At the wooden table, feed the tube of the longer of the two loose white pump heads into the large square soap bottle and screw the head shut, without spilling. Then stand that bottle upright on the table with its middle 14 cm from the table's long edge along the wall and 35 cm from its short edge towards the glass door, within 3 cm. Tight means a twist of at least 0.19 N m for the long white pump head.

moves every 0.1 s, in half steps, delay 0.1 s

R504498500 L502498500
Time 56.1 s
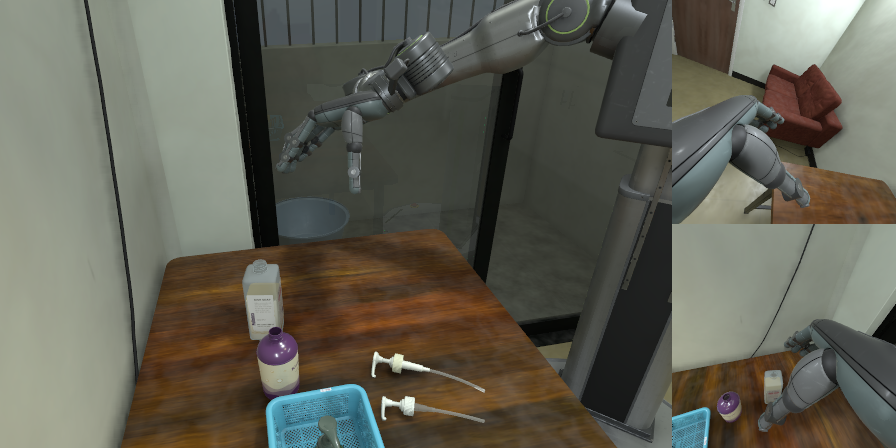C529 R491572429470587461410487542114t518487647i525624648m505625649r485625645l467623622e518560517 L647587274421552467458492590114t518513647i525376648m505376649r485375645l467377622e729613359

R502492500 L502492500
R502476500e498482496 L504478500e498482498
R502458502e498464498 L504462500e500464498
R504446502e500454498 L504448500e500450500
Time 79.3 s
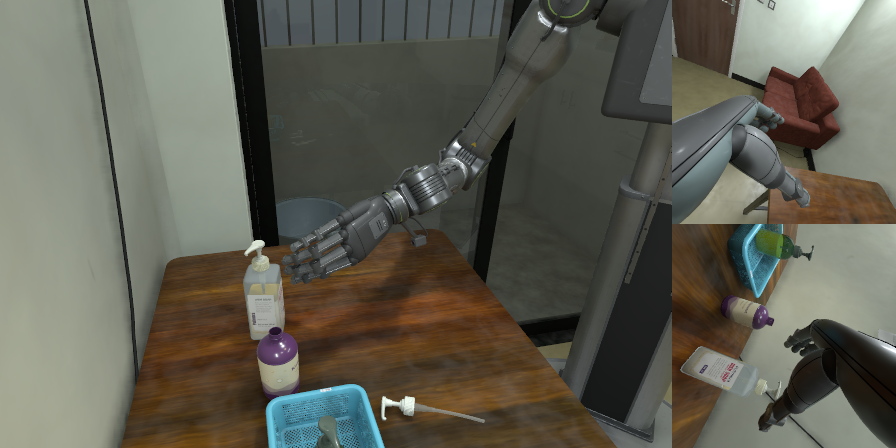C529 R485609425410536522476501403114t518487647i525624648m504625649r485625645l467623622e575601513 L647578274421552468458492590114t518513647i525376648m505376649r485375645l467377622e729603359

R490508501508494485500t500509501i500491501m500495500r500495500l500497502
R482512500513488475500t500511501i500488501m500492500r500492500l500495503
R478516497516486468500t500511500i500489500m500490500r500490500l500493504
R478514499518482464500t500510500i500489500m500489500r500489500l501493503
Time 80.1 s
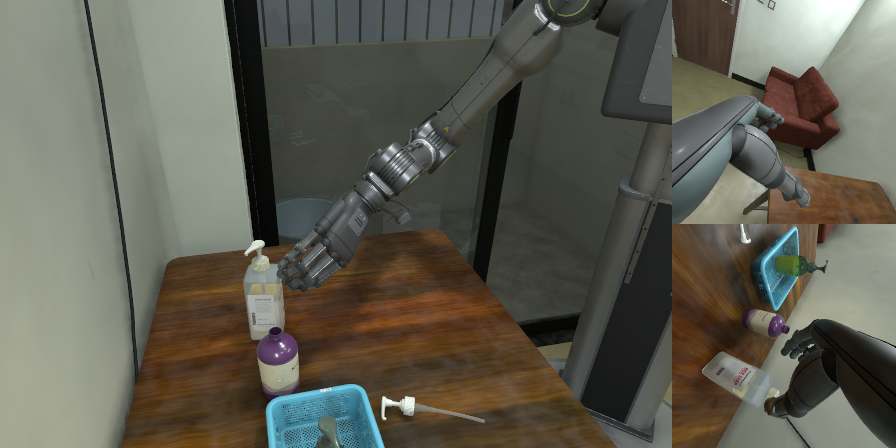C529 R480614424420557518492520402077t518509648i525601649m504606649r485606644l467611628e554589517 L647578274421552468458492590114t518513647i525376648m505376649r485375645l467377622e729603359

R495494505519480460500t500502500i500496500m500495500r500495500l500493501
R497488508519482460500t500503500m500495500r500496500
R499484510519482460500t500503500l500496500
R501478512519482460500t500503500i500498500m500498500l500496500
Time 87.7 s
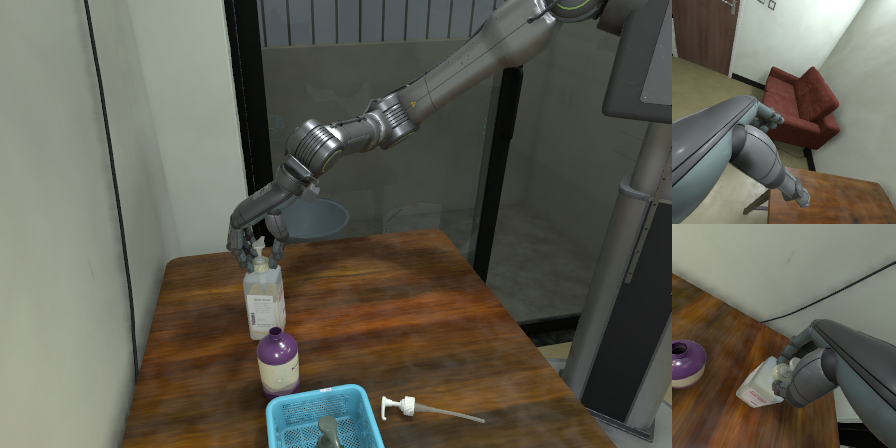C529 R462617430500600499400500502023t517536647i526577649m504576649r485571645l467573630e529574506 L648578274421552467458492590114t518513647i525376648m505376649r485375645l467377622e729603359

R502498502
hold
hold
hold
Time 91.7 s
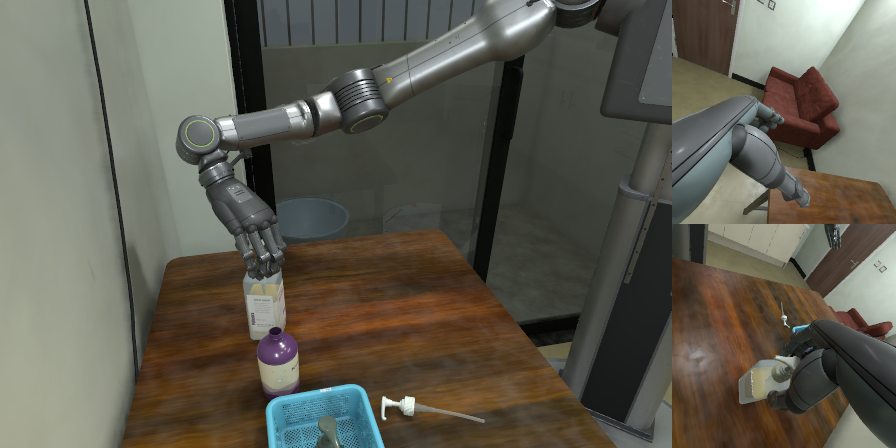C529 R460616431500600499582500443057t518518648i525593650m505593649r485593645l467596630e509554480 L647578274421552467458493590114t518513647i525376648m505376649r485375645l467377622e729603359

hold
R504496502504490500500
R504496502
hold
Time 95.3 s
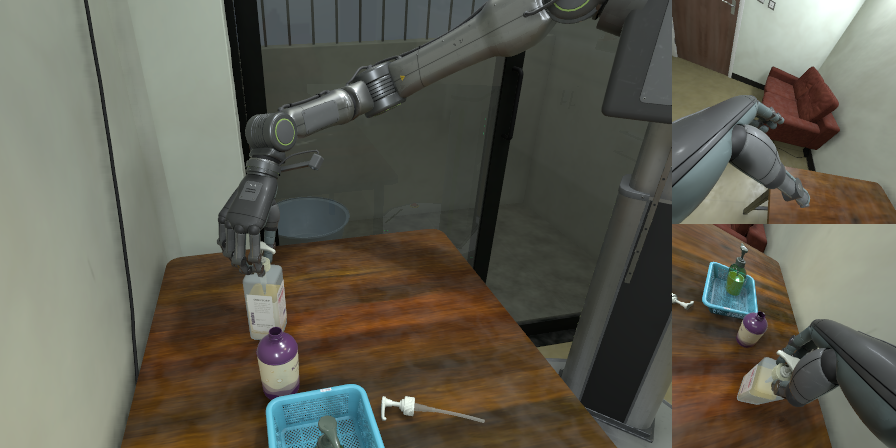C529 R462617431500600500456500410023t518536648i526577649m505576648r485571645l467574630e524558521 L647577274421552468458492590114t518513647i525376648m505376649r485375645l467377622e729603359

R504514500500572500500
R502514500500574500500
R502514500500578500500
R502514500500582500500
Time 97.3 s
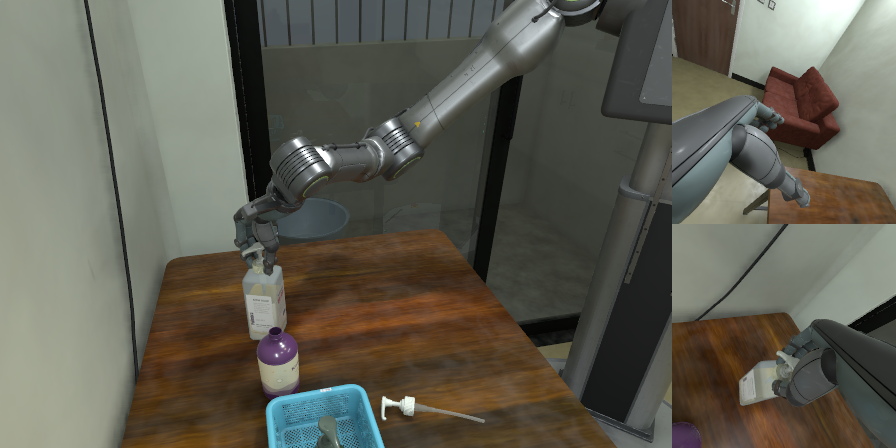C529 R461617430500600500428500569023t517536648i526577649m505577649r485571645l467574630e528580481 L647577274421552467458492590114t518513647i525376648m505376649r485375645l467377622e729603359

Rt500499500i500501500m500501500
R502498502r500501500l500501500
Rm500501500r500502500l500502500
Rt500500499i500501500m500501500
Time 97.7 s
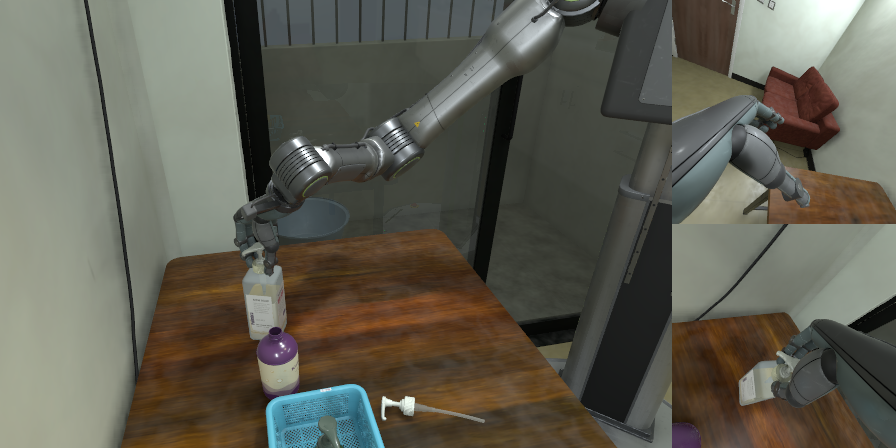C529 R461617430500600500428500569027t518533648i526579649m505578649r485571645l467574630e528580481 L647577274421552468458492590114t518513647i525376648m505376649r485375645l467377622e729603359

Rt500498500i500503500m500504500r500504500l500504500
Rt500492500i500507500m500507500r500509500l500509500
Rt500488500i499509500m500510500r500511500l500515500
R504496500500494500500t500488500i499510500m500511500r500512500l501514500
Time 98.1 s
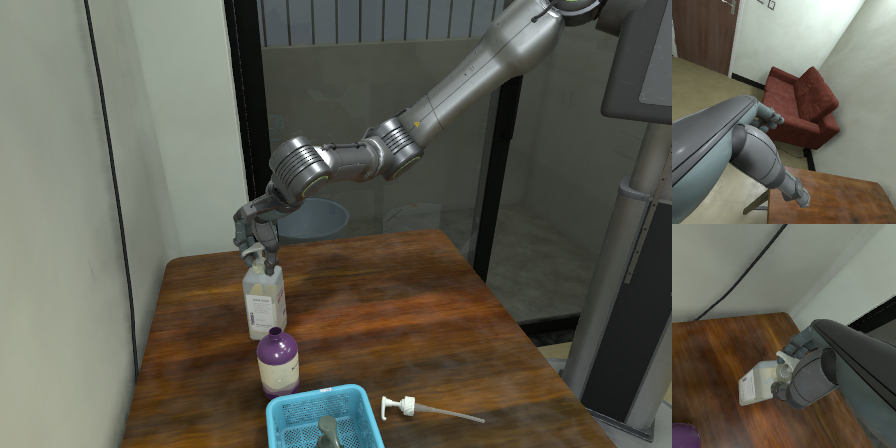C529 R461617430500600501428500570034t518531648i526582649m505582649r485576645l467579630e528580481 L647577274421552468458492590114t518513647i525376648m505376649r485375645l467377622e729603359

R504496500498456500500t500492500i499508500m500509500r500512500l501512500
R504496502498414500500i499504500m500505500r500510500
R505498505500382500500m500501500r500506500
R505496505498368500500
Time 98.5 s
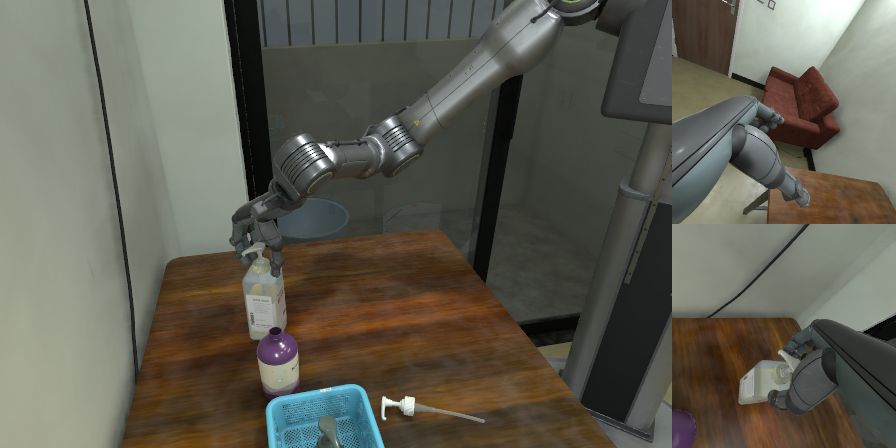C529 R461617430501600500416500554056t517519648i525593650m505594649r485592645l468595630e529579488 L647578274421552468458492590114t518513647i525376648m505376649r485375645l467377622e729603359

R508496503498368500500
R508494501496374500500
R506494501496386502500
R504494502496400502500
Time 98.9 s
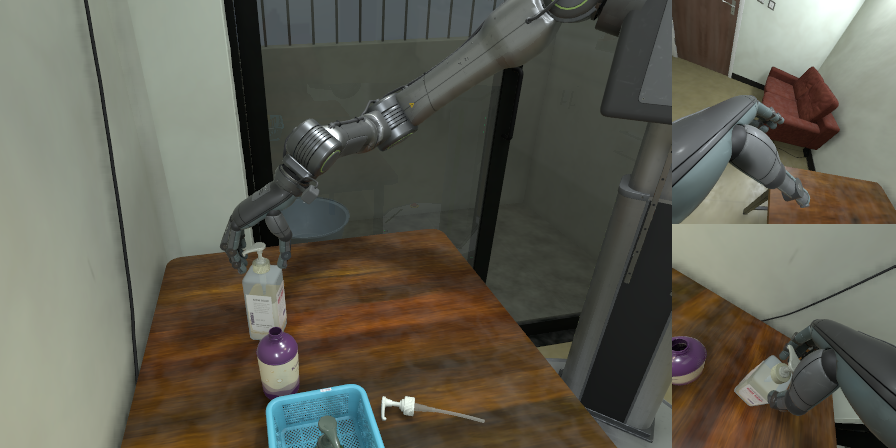C529 R462617431501600502401501483057t517518648i525593650m505593649r485594645l468596630e529571510 L647577274421552467458493590114t518513647i525376648m505376649r485375645l467377622e729603359

R504494502496410502500
R502494502496418500500
R502494504496424500500
R500494502496426500500
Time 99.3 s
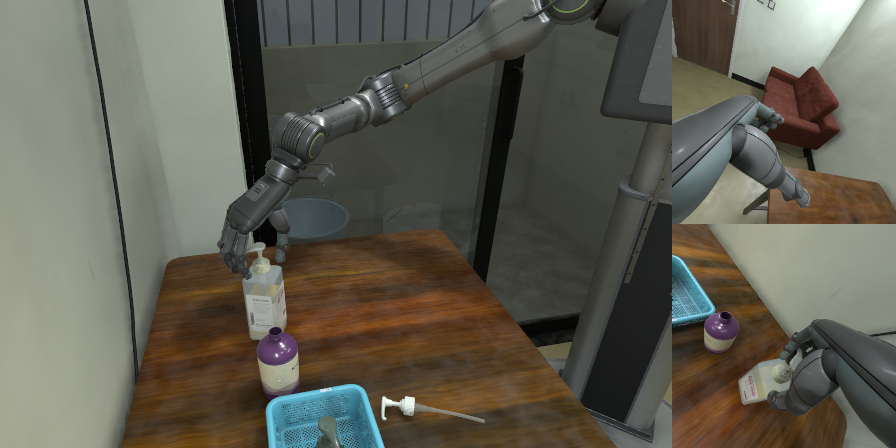C529 R462617431500600502425502434057t518518648i525593650m505593649r485594645l468596630e526561520 L647577274421552468458492590114t518513647i525376648m505376649r485375645l467377622e729603359

R500494502496428500500
R500494502496430500500
R500494502498430500500
R502494502498430500500
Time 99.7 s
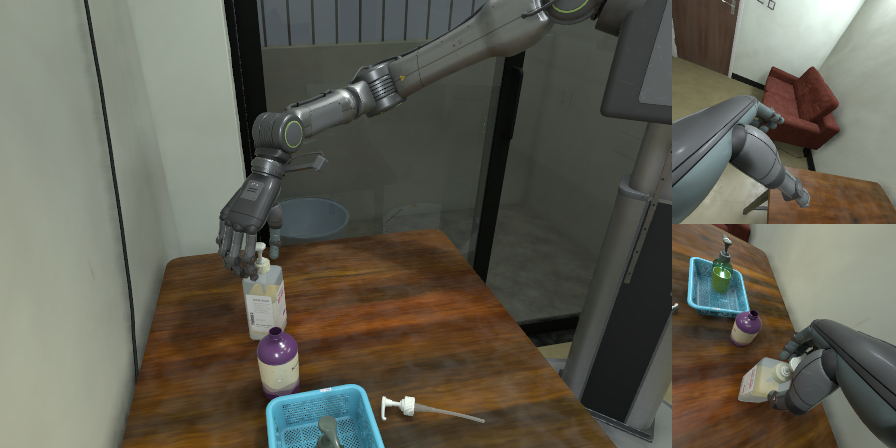C529 R462617431500600501458501409057t518518648i525593650m505593649r485594645l468596630e523557521 L647577274421552468458492590114t518513647i525376648m505376649r485375645l467377622e729603359

R502494500498430500500
R500494500498426500500
R500496500498420500500
R500496500498414500500
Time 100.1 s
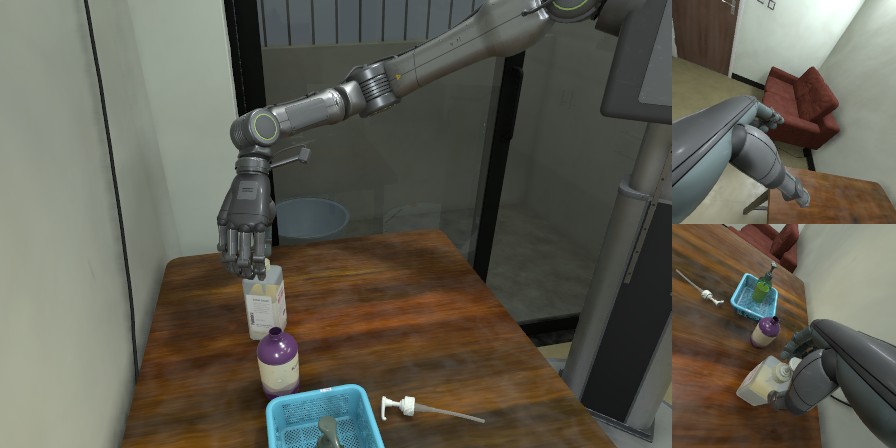C529 R462617431500600501497501400057t518518648i525593650m505593649r485594645l468596630e520556514 L647577274421552467458493590114t518513647i525376648m505376649r485375645l467377622e729603359

R502496500500406500500
R502494498500398498500
R502496498502394498500
R502494498502394498500
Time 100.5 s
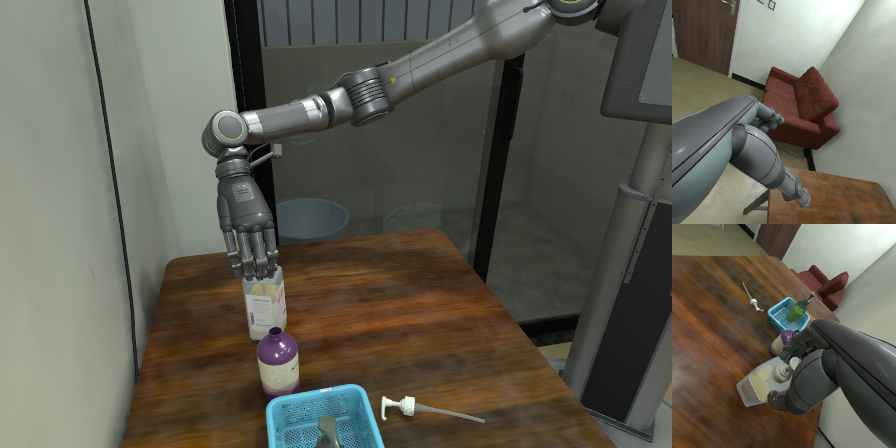C529 R461617432499600500547500412057t518518648i525593650m505593649r485594645l468596630e514557499 L647577274421552467458493590114t518513647i525376648m505376649r485375645l467377622e729603359

R502494498502396500500
R504492498502408498500
R506492499502438498500
hold
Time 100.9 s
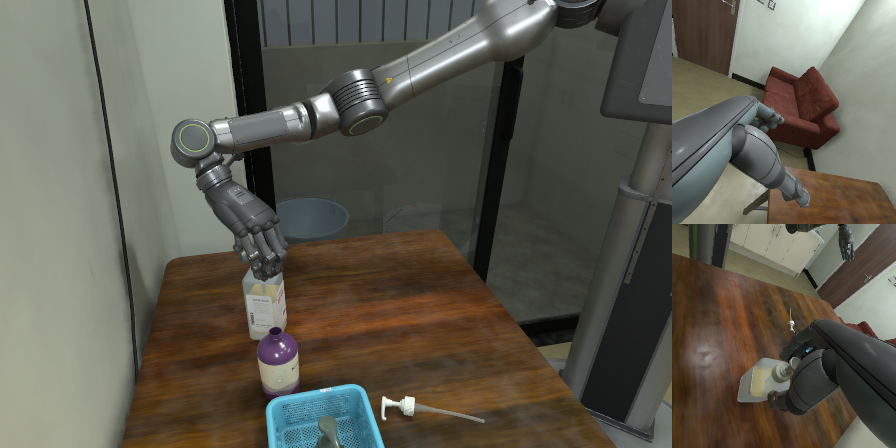C529 R461617431500600498588500453057t517518648i525593650m505593649r485594645l468596630e509553476 L647578274421552467458493590114t518513647i525376648m505376649r485375645l467377622e729603359

R506496503
hold
hold
R504500500t500502500i500498500m500499500r500499500l500501500
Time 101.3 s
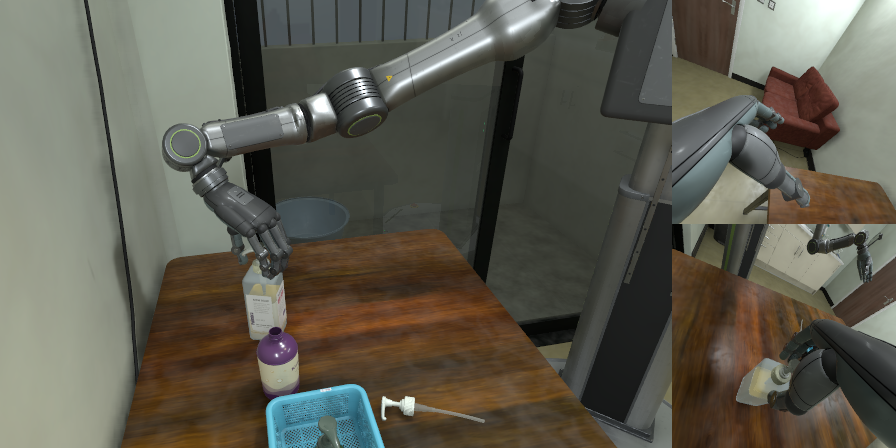C529 R461616431501600499594499466057t518518648i525593650m505593649r485594645l468596630e508552470 L647577274421552467458493590114t518513647i525376648m505376649r485375645l467377622e729603359

Rt500505500i500495500m500496500r500495500l500498500
R506500501t500509500i500492500m500492500r500492500l500494500
Rt500511500i500490500m500490500r500490500l500491500
Rt500511500i500489500m500489500r500489500l500490500
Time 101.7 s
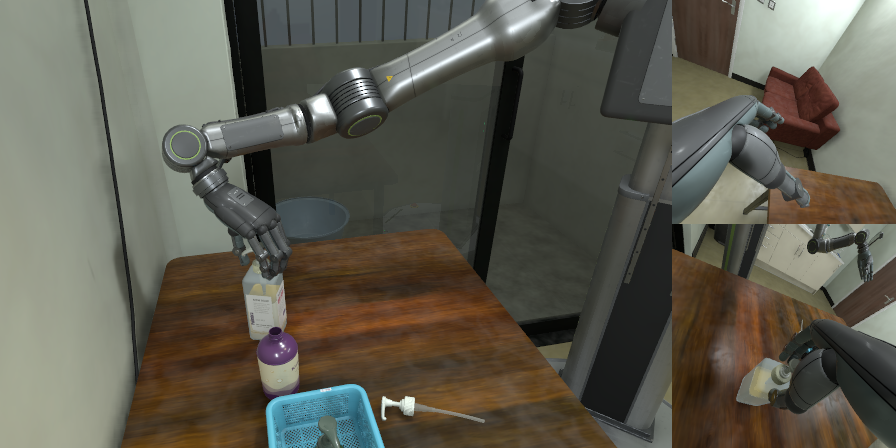C529 R461617431501600500594499466045t518524648i525587650m505587649r485588645l468592630e508552470 L647578274421552467458492590114t518513647i525376648m505376649r485375645l467377622e729603359

Rt500510500i500489500m500489500r500489500l500490500
Rt500510500i500493500m500489500r500490500l500490499
Rt500498500i500498499m500495500r500495500l500495499
Rt501511497i500492498m500498499r500496500l500495500
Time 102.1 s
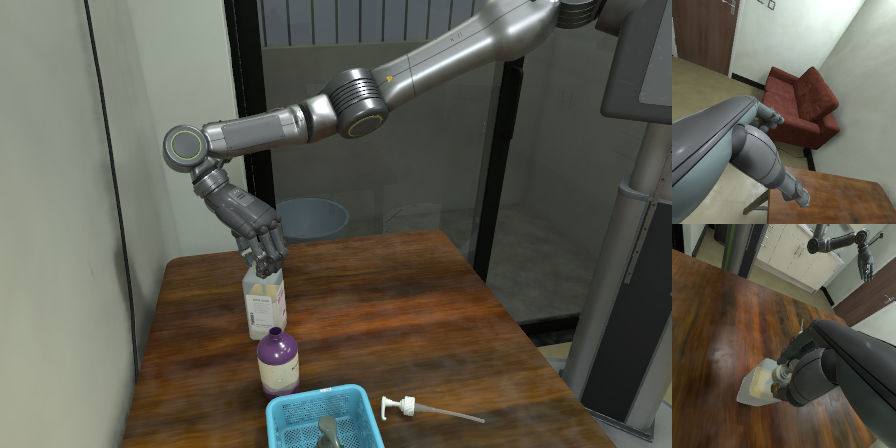C529 R461617431501600500594499466027t518533649i525578650m505577650r485576645l468581630e508552470 L647577274421552467458493590114t518513647i525376648m505376649r485375645l467377622e729603359

Rt502524492i500486496m500496497l500496500
Rt504535487i499481494m501493496
hold
Rt503533488i499479493m501489496r500498500l500497500
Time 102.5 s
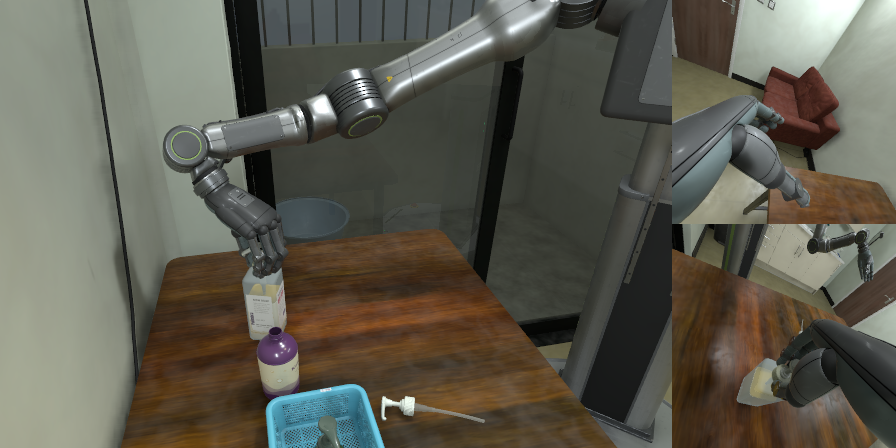C529 R461617431501600500594499465024t518535648i525577650m504577649r485572645l467575630e508552470 L647577274421552468458493590114t518513647i525376648m505376649r485375645l467377622e729603359

R504498500502502502500t502525492i499482495m500491497
R504506500502512502500t502522493i499484495m500492497
R504514500500526500500
R504516500500552500500t502524492i499483495
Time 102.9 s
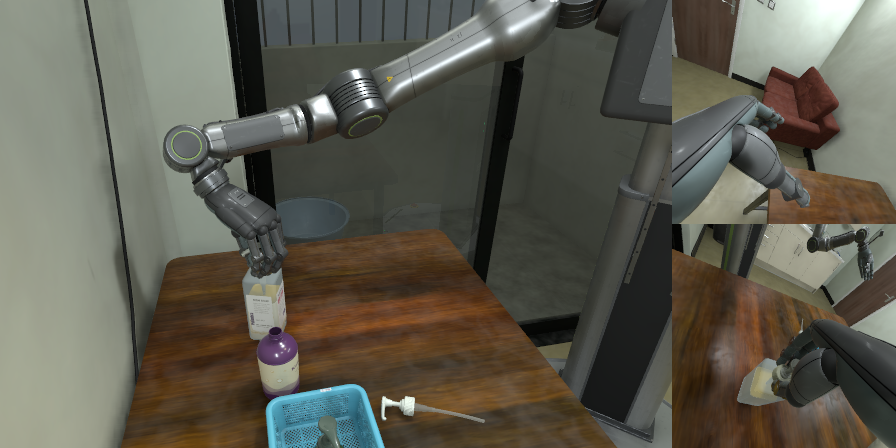C529 R461617431500600500593500464024t518535648i525576650m504577649r485570645l467572630e508552471 L647577274421552468458492590114t518513647i525376648m505376649r485375645l467377622e729603359

R504516500500576500500t503528490i499482494m501491497
R504514502500594500500t504533488i499480493m501490497
R504514502498604500500t504533487
R506514503498606500500
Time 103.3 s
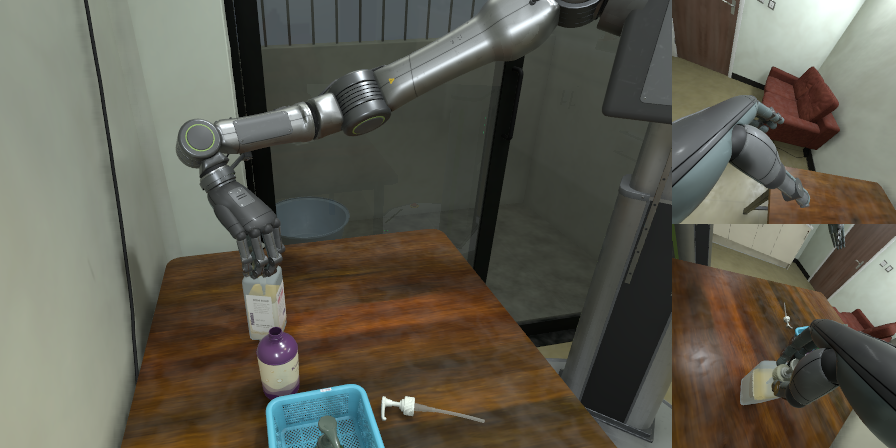C529 R462617431500600501575501433023t517535648i525576650m505577649r485570645l467572630e511555483 L648577274421552468458492590114t518513647i525376648m505376649r485375645l467377622e729603359

R506514503498602500500
R506514503498596500500
R506514503498592500500
R504514502498586502500
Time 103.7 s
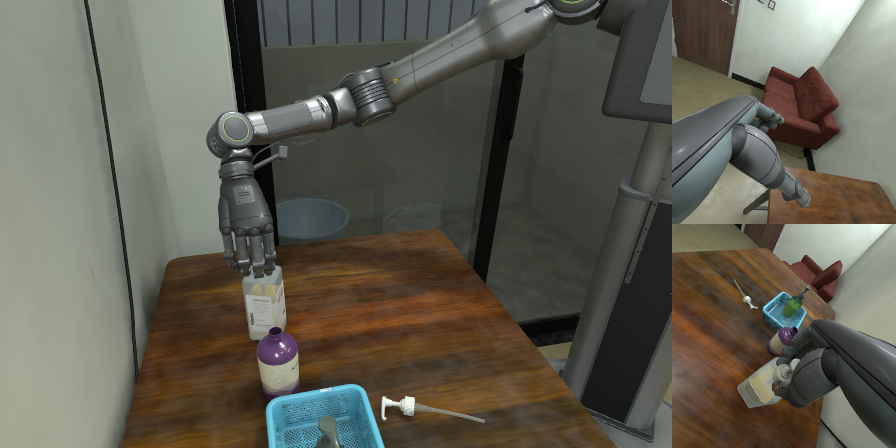C529 R462617431500600501520501402023t517535647i525576649m505577649r485570645l467572630e518557508 L648577274421552468458492590114t518513647i525376648m505376649r485375645l467377622e729603359

R504514502498580502500
R504514502498574502500
R504514502498572500500
R504514502498570500500
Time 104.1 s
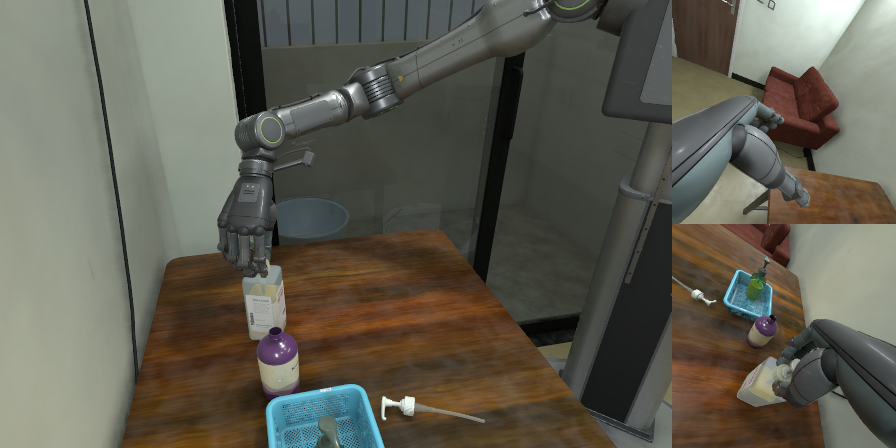C529 R462618430500600501480501402023t517535647i525576649m505577649r485570645l467572630e522557517 L647577274421552468458492590114t518513647i525376648m505376649r485375645l467377622e729603359

R503514504500570500500
R503516504500570500500
R503516504500572500500
R503514504500574500500
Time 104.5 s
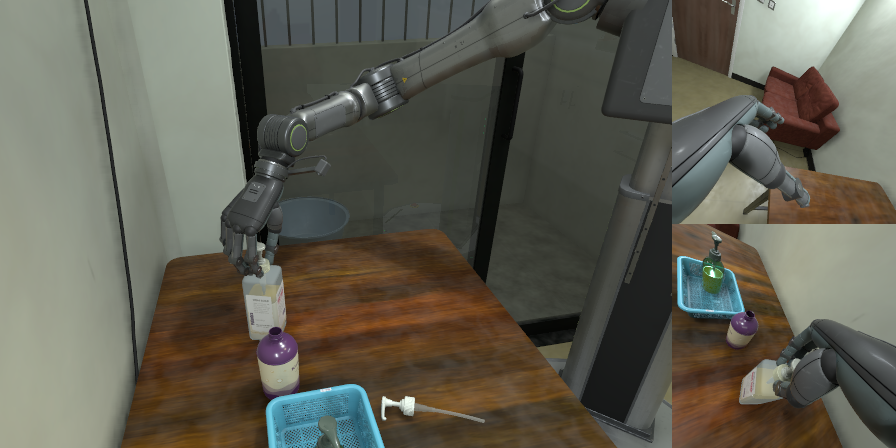C529 R462618430500600500444500417023t516536647i525576649m505578649r485570645l467572630e525559521 L647578274421552468458492590114t518513647i525376648m505376649r485375645l467377622e729603359

R503516504502578498500
R502516504502582498500
R502516502502594498500
R502516504502606498500
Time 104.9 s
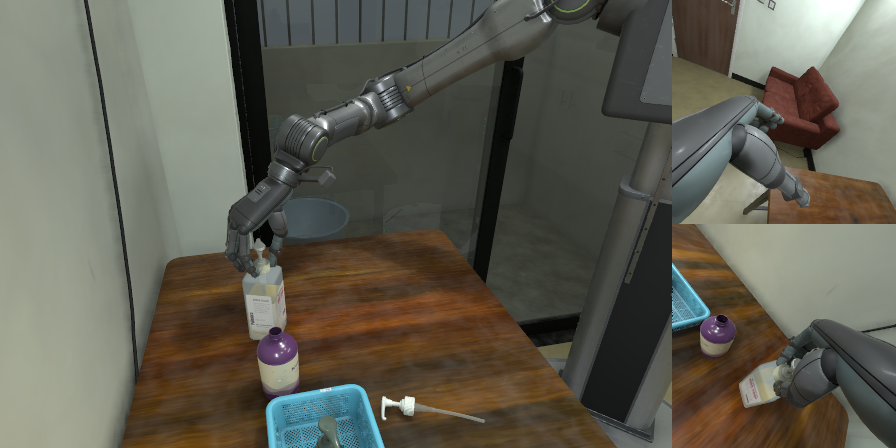C529 R462618430500600500415500448023t515536647i526576649m505578649r485570645l467572630e528565518 L647577274421552467458492590114t518513647i525376648m505376649r485375645l467377622e729603359

R502516504502620498500
R502516504502628498500
R503516504502634498500
R503516504502636498500
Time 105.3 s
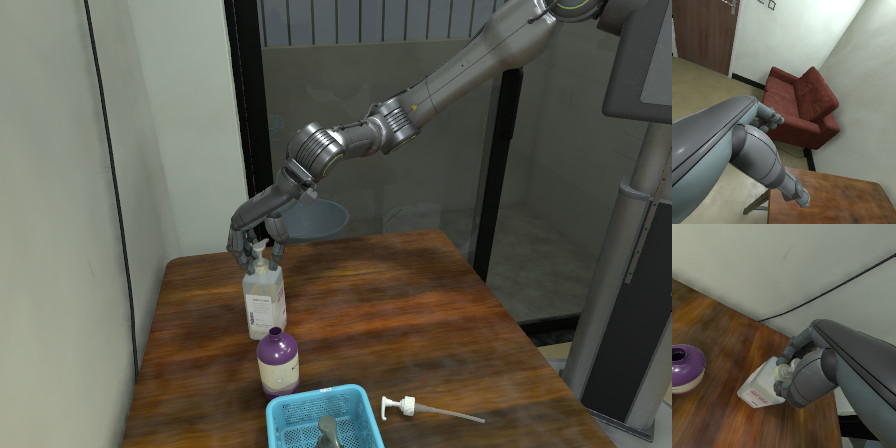C529 R461618430500600499402500518023t513536647i526575649m505579649r485570645l467572630e530578498 L648578274421552467458492590114t518513647i525376648m505376649r485375645l467377622e729603359

R506516503502610498500
R508516501504570498500
hold
hold
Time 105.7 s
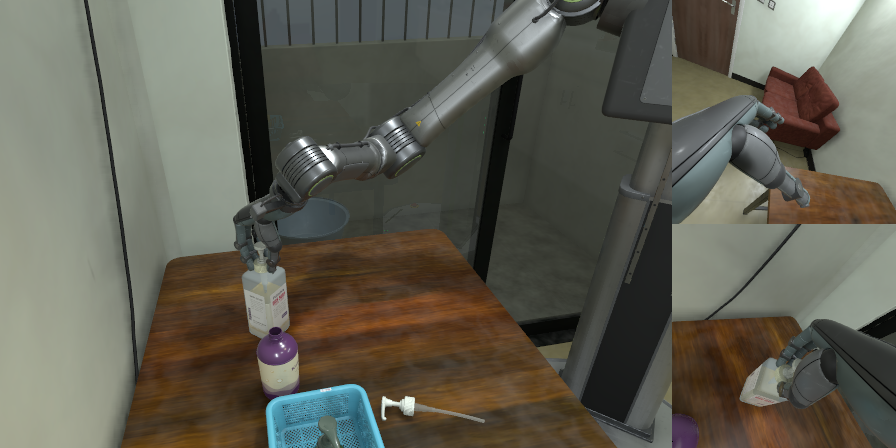C529 R461618430499600499425500566022t509537646i526574649m505580649r485570645l467572630e529580484 L647578274421552468458492590114t518513647i525376648m505376649r485375645l467377622e729603359

hold
hold
R505494507
R499474506
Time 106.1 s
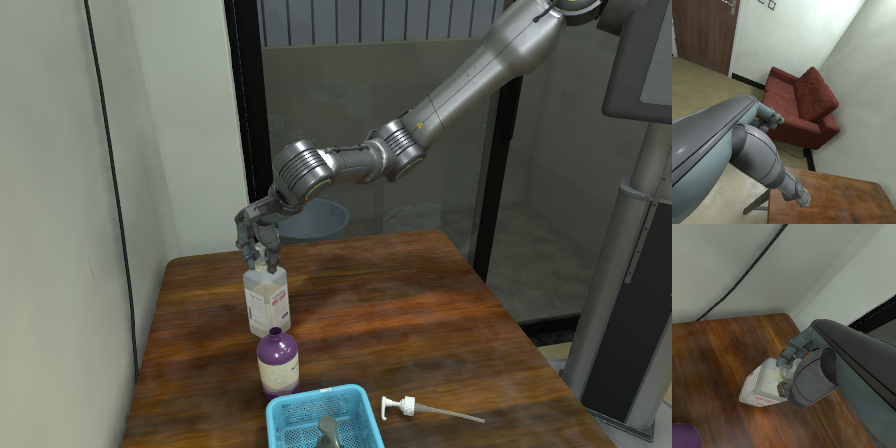C529 R462618430499600501428499569022t508537646i526574649m505580649r485570645l467572630e529581481 L648577274421552467458492590114t518513647i525376648m505376649r485375645l467377622e729603359

R470462496
R438454481
R411462465t507531489i498480493
R400474458t504530489i498481493
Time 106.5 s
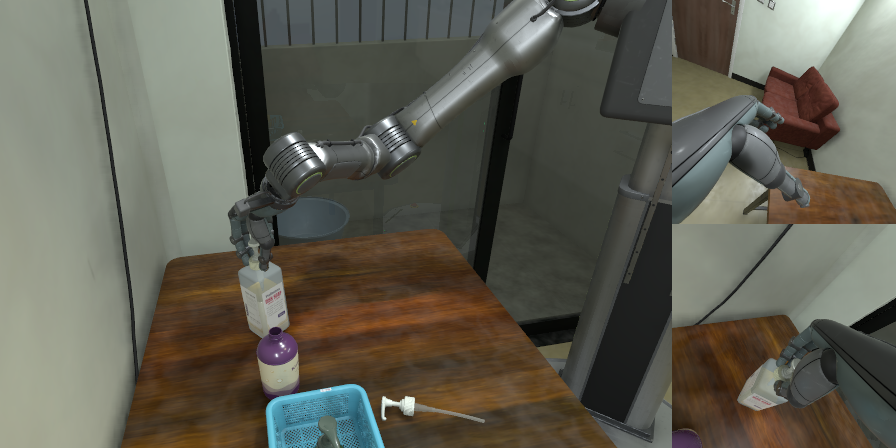C529 R457614429500600501428500570023t515537647i526575649m505579650r485570645l467572630e526577480 L647577274421552467458493590114t518513647i525376648m505376649r485375645l467377622e729603359

R402486460t502529489
R413492466t500526490i499484494
R436504476i500487496
R461516485t500527490m501485494
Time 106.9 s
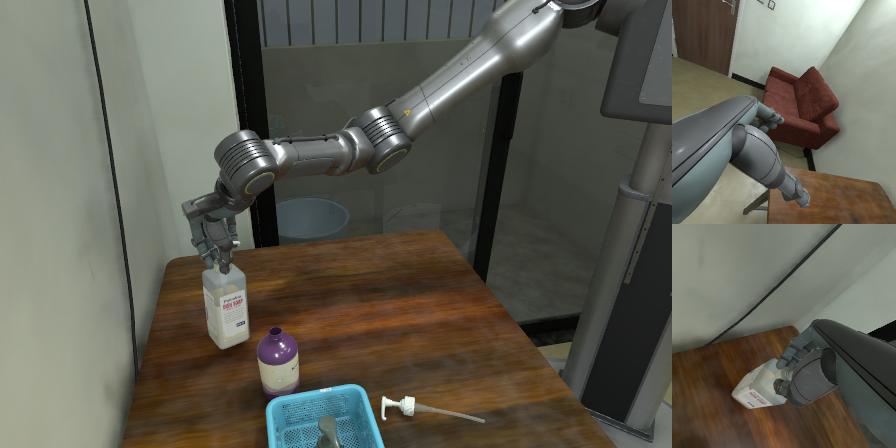C529 R441612423501600501428500570019t515538647i525571648m505580651r485570645l467572630e519569467 L647578274421552468458492590114t518513647i525376648m505376649r485375645l467377622e729603359

R483524492
R494522497
R500518500t501525491i499491497r500495498
R504514500
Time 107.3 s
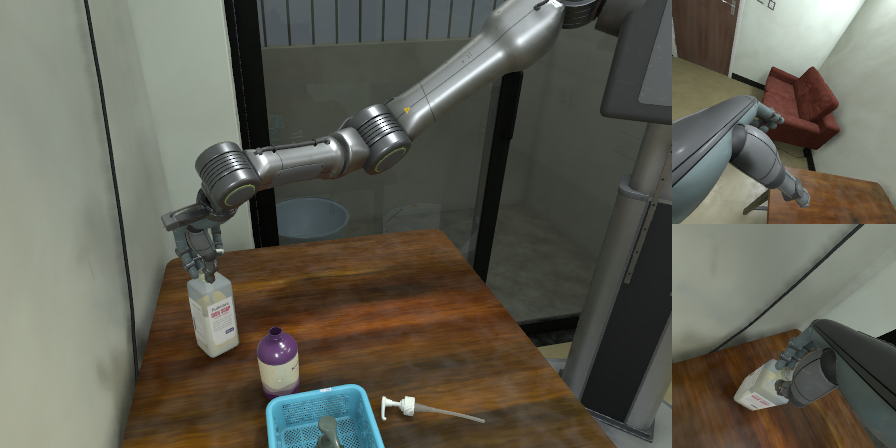C529 R436616421500600501428500570019t513538647i526569648m505581651r485571645l467572630e518567461 L647577274421552467458493590114t518513647i525376648m505376649r485375645l467377622e729603359

Rt500524491i499493497m500485494
Rr501499500
hold
Rt500527490
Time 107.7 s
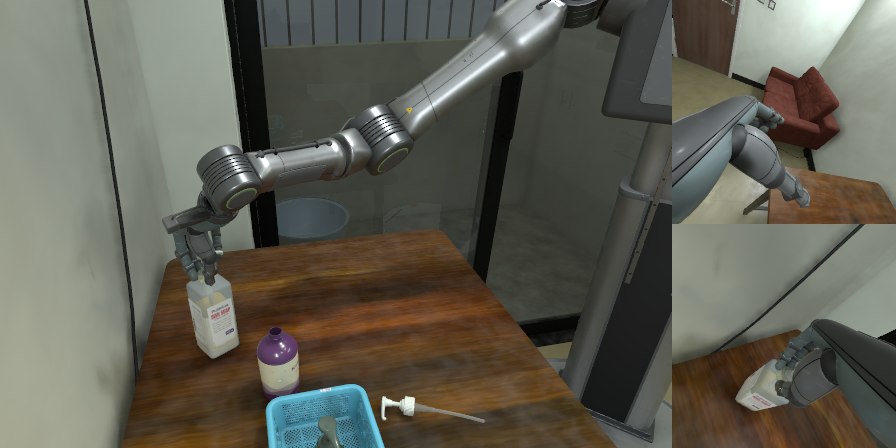C529 R436616420499600500428499570019t512537647i526569648m505580650r485568644l467572630e519568461 L648578274421552467458492590114t518513647i525376648m505376649r485375645l467377622e729603359

Rt500529489i499491497m501485494
Rm501484494r500498499
hold
hold
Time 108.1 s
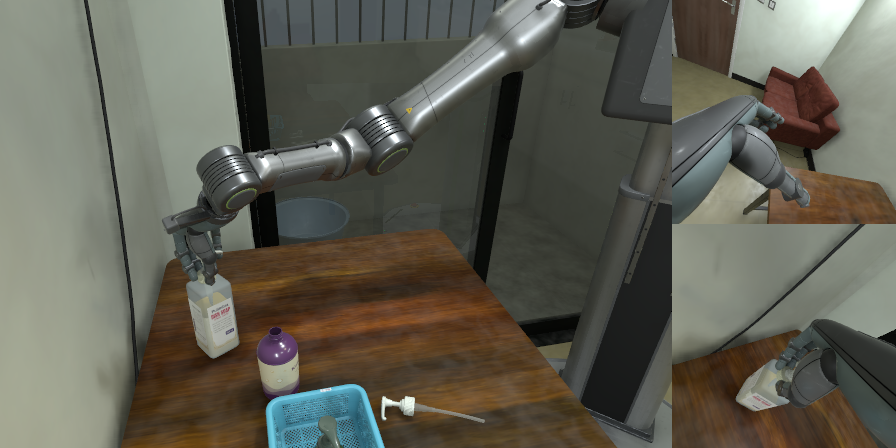C529 R436616420499600500428499570019t511538646i526568648m505581650r485569645l467572630e519568461 L647578274421552468458492590114t518513647i525376648m505376649r485375645l467377622e729603359

hold
hold
hold
hold
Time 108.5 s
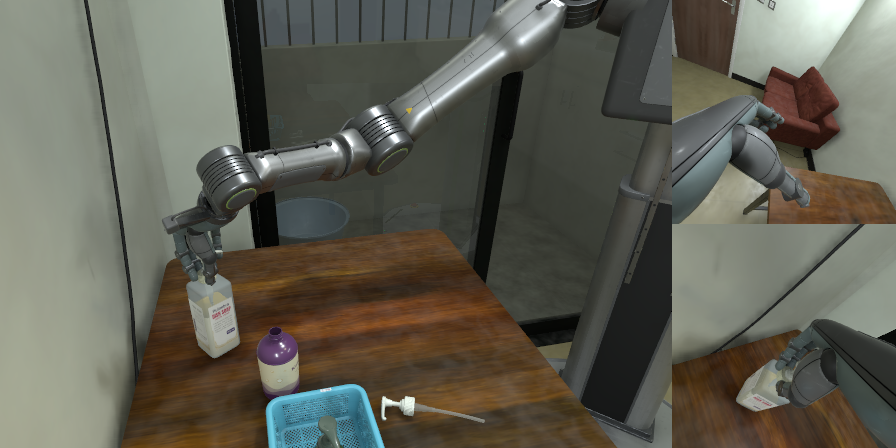C529 R436616420499600500428499570019t511538646i526568648m505581650r485569644l467572630e519568461 L647578274421552468458492590114t518513647i525376648m505376649r485375645l467377622e729603359

Rt500529489i499492498r501497499
hold
R503512506t499522492i499494498m500487496
R503508506t500508498i500498499m500496499r500499500
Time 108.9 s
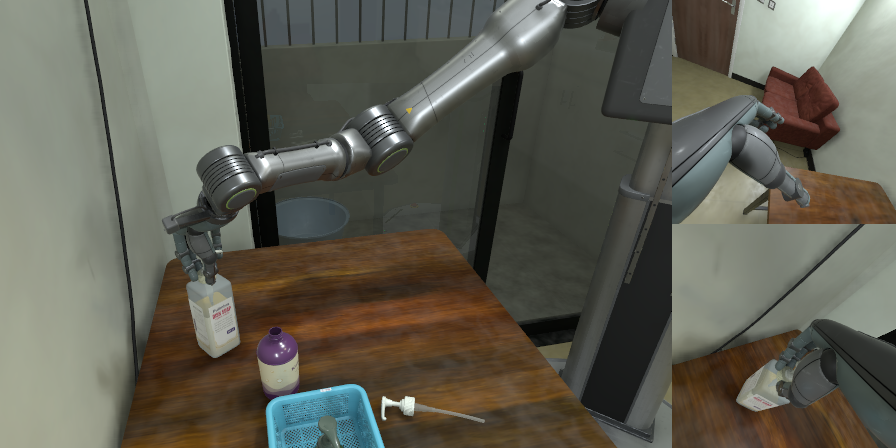C529 R436616420499600500428499570019t510538646i526568648m505581650r485569644l467572630e519568461 L647578274421552468458492590114t518513647i525376648m505376649r485375645l467377622e729603359

R503502506t501500500i500501499m500501500r499500500
Rt501500500i500501500r500501500l500501500
R503502504t501500500i500501500m500501500l500502500
Ri500501500m500501500r500502500
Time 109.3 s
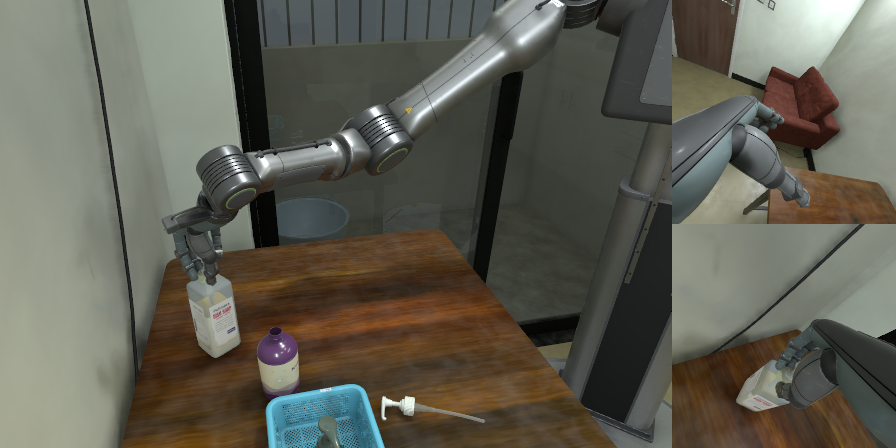C529 R436616420500600500428499570022t511535647i526569648m505582650r485570645l467572630e519568461 L647578274421552468458492590114t518513647i525376648m505376649r485375645l467377622e729603359

Rt500498500i500504500m500503500r500504500l500504500
Rt502493500i500512500m500506499r500510500l500509500
Rt505488500i500519501m500508499r501512500l500515500
R504498502t506484500i499517501m500509499r501512500l500514500
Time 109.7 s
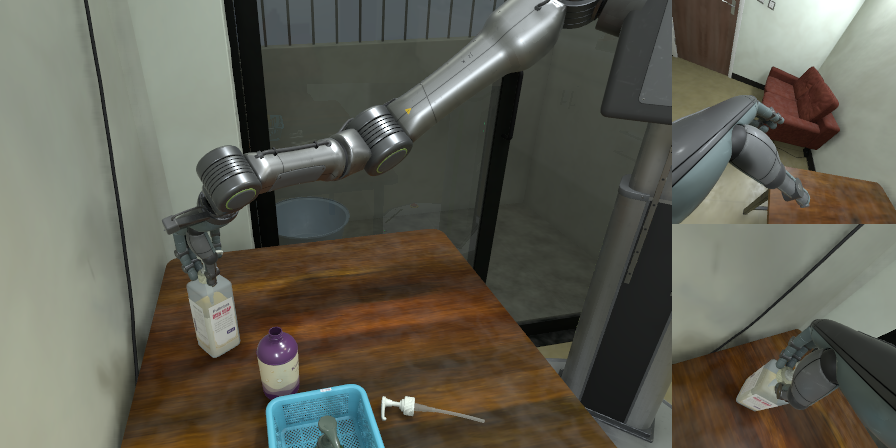C529 R436617420500600501428500570029t512532647i526574648m505585650r485575644l467577630e519568461 L647577274421552468458492590114t518513647i525376648m505376649r485375645l467377622e729603359

Rt506483500i499513501m500510500r500513500l500513500
Rt503487501i499510501m500510500r500514500l501509500
Ri500510500m500510500r499515500l500512500
Rt499494501i500511500m500511500r500513500l500512500
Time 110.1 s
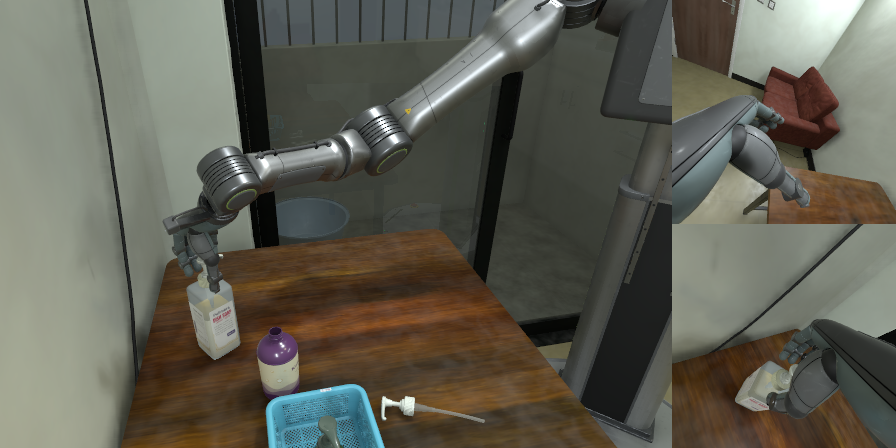C529 R436617421500600501428500570068t519511648i525595649m505599649r485594645l468596630e519568461 L647577274421552467458493590114t518513647i525376648m505376649r485375645l467377622e729603359

Rt499493500i500511500m500511500r500512500l500509499
Rt499491500i500510500m500510500r500510500l500507498
R502492500m500506500r500507500l500506498
R502476500m500502500
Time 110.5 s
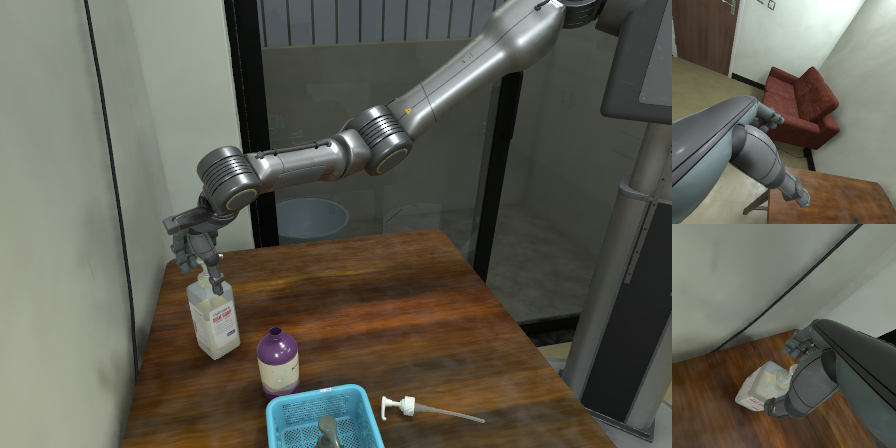C529 R436617420500600501428500570087t518504648i525607649m505611649r485608645l468605630e519568461 L647577274421552467458492590114t518513647i525376648m505376649r485375645l467377622e729603359

R502452500m500499500
R504424500i500501500m500498500
R508404503498500502500m500498500
R525400509495500507500
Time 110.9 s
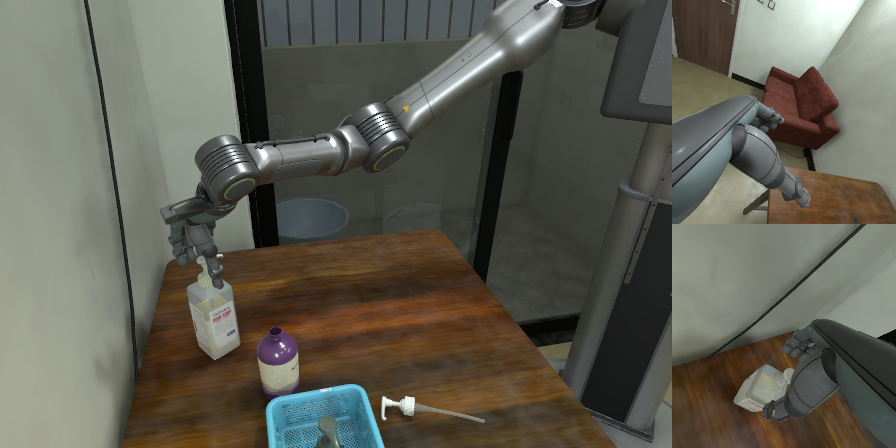C529 R436609420500600500428500570093t517500648i525610649m505612649r485611645l467612628e516565463 L647577274421552468458492590114t518513647i525376648m505376649r485375645l467377622e729603359

R546410518494500515500
R567432526491500525500
R583452532488500531500
R594464537486500535500
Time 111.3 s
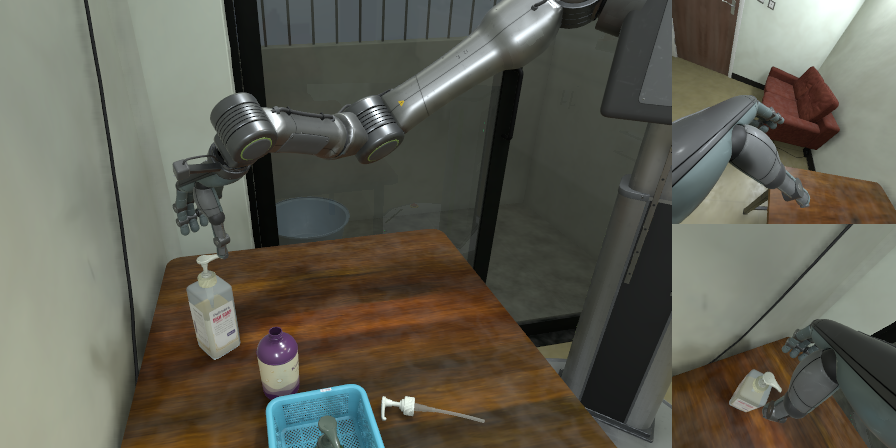C529 R441596422492600497429496570093t517500648i525611649m505611649r485611645l467612628e516566471 L647577274421552468458492590114t518513647i525376648m505376649r485375645l467377622e729603359

R602470538486500537500
R608470541483500538500
R612472542483500540500
R604472539485500539500
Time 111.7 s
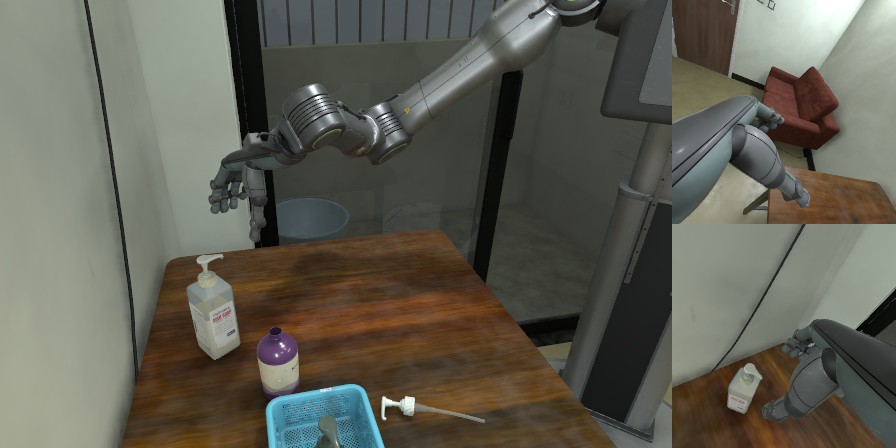C529 R455591428471595490431486571093t517500648i525611649m505611649r485611645l467612628e524573488 L647577274421552468458492590114t518513647i525376648m505376649r485375645l467377622e729603359

R591476533486500533500
R566482524491500523500
R537490514494500513500
hold
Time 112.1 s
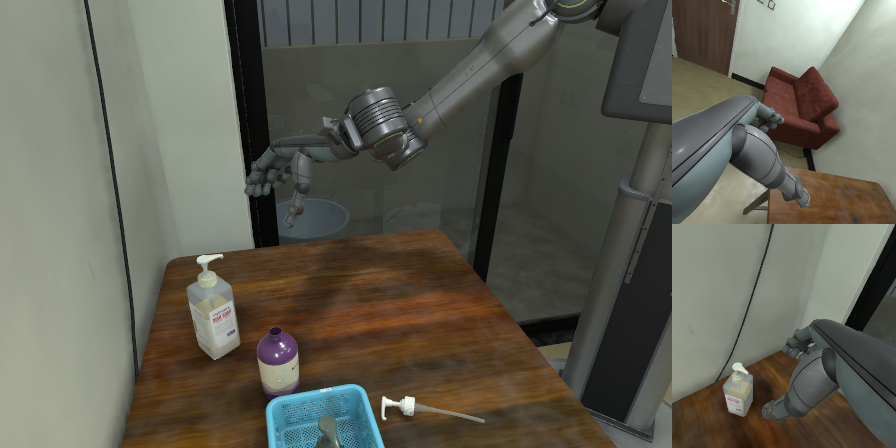C529 R470586433452586482434478572093t517500648i525611649m505611649r485611645l467612628e535582499 L647577274421552468458492590114t518513647i525376648m505376649r485375645l467377622e729603359

R506498503
hold
hold
hold
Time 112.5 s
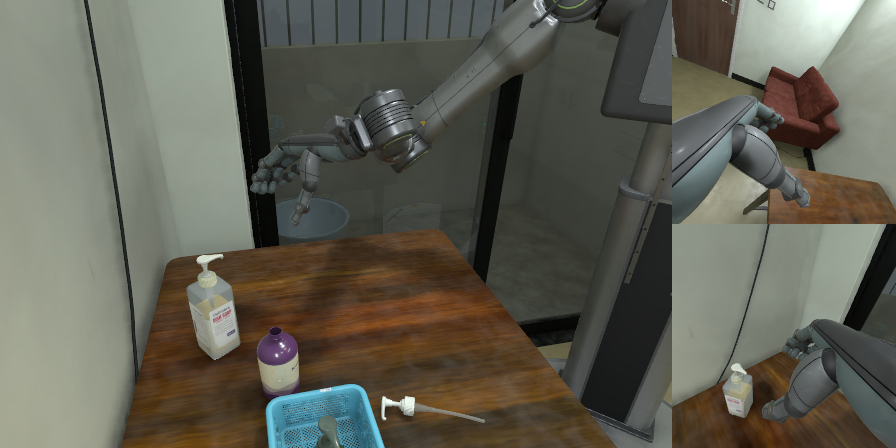C529 R471586434450585481434477572093t517500648i525611649m505611649r485611645l467612628e536583500 L647578274421552468458492590114t518513647i525376648m505376649r485375645l467377622e729603359

hold
hold
hold
hold
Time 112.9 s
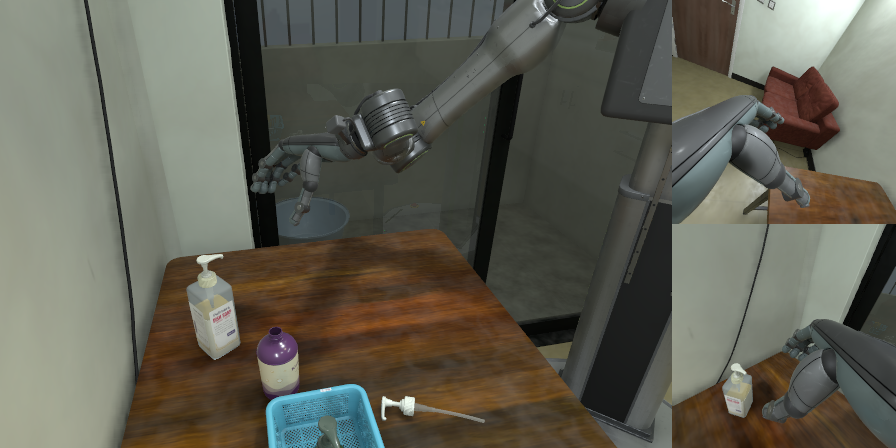C529 R471586434451585481434478572093t517500648i525611649m505611649r485611645l467612628e536583500 L647577274421552468458492590114t518513647i525376648m505376649r485375645l467377622e729603359

hold
hold
hold
hold
